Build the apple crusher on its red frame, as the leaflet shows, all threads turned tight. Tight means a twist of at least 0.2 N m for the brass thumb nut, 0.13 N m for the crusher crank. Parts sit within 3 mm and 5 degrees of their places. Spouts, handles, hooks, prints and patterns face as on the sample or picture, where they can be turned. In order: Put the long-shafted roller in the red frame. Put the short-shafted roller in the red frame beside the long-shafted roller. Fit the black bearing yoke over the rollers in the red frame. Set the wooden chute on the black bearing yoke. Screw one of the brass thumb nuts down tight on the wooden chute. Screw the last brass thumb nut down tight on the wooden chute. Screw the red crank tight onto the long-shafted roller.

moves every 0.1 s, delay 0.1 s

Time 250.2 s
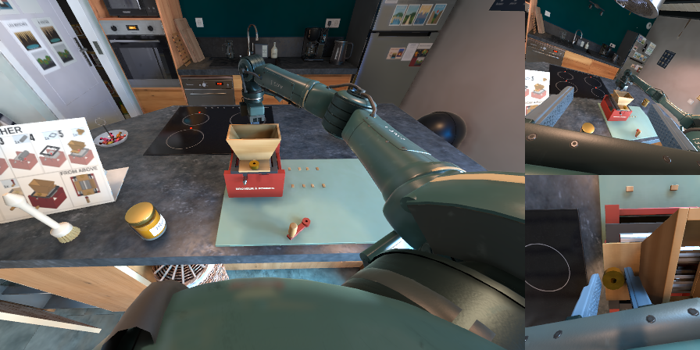C544 R492587392501600500524500403035e546542340 L379504255543507590589478459110e380569187 E472544

R500475502500492501500 L521515517498501503460
R499467505501483503500 L530522524497501504460
R498465507501474505465 L536527528496502505460
R499467505501470506500 L538528529496503506460
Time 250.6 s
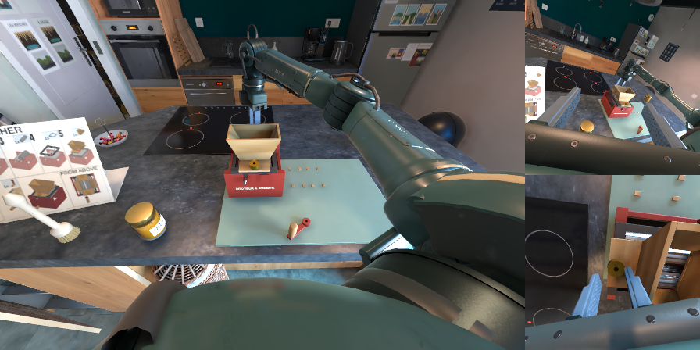C544 R492575394496600501546502411029e544536340 L391512265544513589589481459082e382574188 E472544

R500471499501469506500 L539528530496503506460
R502479489503469506500 L539528530496502505462
R502485480504469506500 L539528530496502505500
R504491472504469506500e534511499 L539529530496503505500
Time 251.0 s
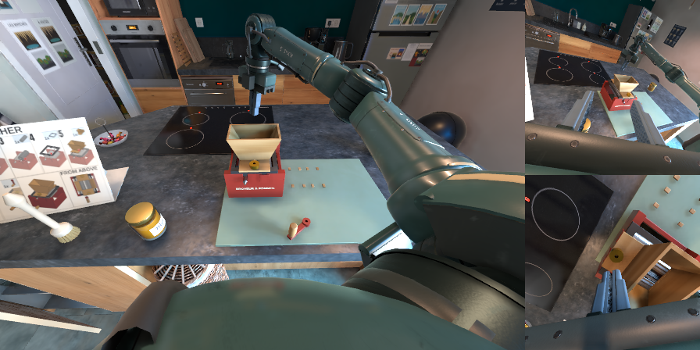C544 R492565390486599501580511441000e551533339 L408525278546522586589486456046e382574188 E472544

R505495467504469506500e534514498 L537528529496503505500
R505498466505469506500 L537528530496503505500
R504500469505470506500 L538528530496503506500
R502506479504475505500 L537529529496502505500
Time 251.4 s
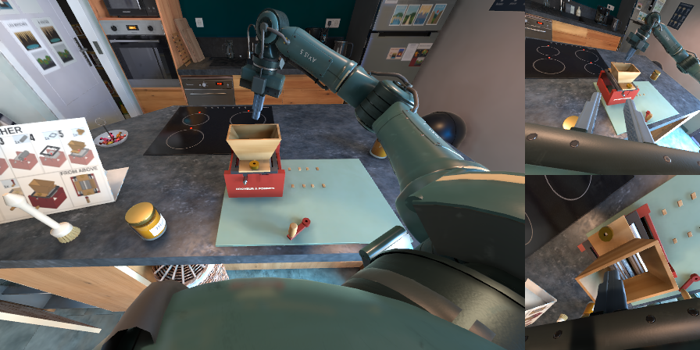C544 R494563378479598500595521479000e562537339 L422536290548530583588490453035e379569189 E472544

R500510490504480504500 L537529529496502505500
R500508497502489502500 L539529527496503505500
L541530525496504506500
R500500500500500500500 L542531521496504506500
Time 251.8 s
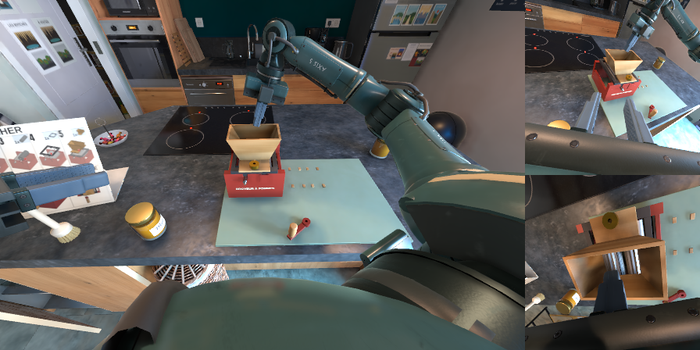C544 R495566374474597499597526503000e569541337 L441550303549539578586494449035e377571210 E472544

L543532518495504505500
L543533514495504505500
L544533511496504505500
L545534507496504505500
